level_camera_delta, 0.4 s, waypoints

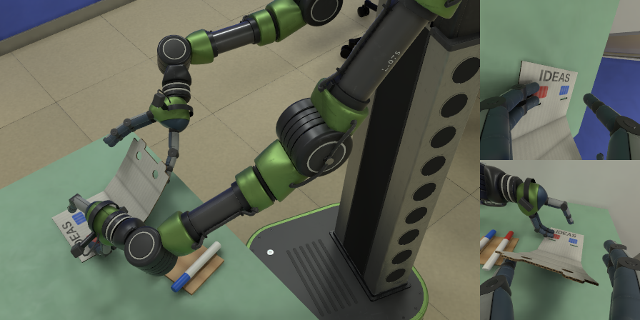R -210 939 877, -56 45 -69, -81 -16 56, 126, tips 0 -76 145, 12 74 147, -12 74 147. L -309 1005 747, -53 71 46, -54 -70 47, 67, tips 0 45 145, 12 -39 146, -12 -39 146. Base. Camera 1047, 0 73 68, 100 0 0

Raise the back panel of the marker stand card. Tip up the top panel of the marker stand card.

R432472449502501498500t500501501 L501505502500500500513t500499501i500488501m500486501 B500500500
